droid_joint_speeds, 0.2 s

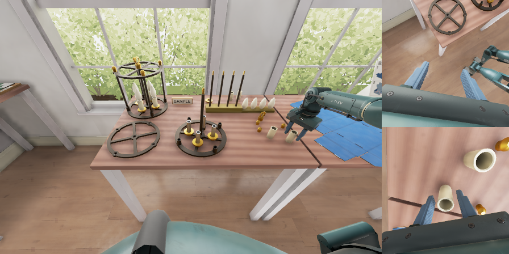R joints 87 61 -110 47 -75 72 -125, 485 -595 45, 0 -1 -100, 95 32 0, 46. L joints 129 74 -104 82 -64 97 -43, 453 433 354, 24 -35 -90, -82 -57 0, 68. Torso joints 379. Base. Camera 112 -17 515, 74 -16 -66, -21 -98 0

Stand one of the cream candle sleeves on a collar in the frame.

[0.01, 0.02, 0.00, 0.04, -0.01, 0.00, -0.01, 0.77, 0.00, 0.00, 0.00, 0.00, 0.00, 0.00, 0.00, 0.38, 0.000, 0.000, 0.000, 0.00]
